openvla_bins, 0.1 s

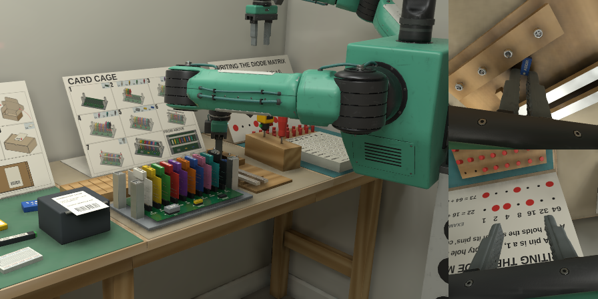R 123 -368 1918, -3 96 29, -74 18 -65, 50. L -18 23 1720, -4 96 29, -2 29 -96, 9. Base. Camera 549, 3 -96 -29

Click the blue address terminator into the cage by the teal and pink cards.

128 128 128 128 128 128 117 128 128 127 128 128 128 21 128 128 128
